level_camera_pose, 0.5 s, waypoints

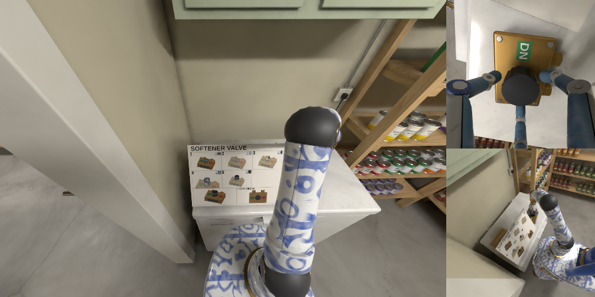R 386 610 414, -1 100 -1, 19 1 98, 68, tips 0 -42 146, 36 21 146, -36 21 146. Base. Camera 702, 0 71 70, 100 0 0
R597652353499600499519501598068t500500500i500500500m500500500 B500500500

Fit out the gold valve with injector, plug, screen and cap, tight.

R597652353499600499424500565069t500501500
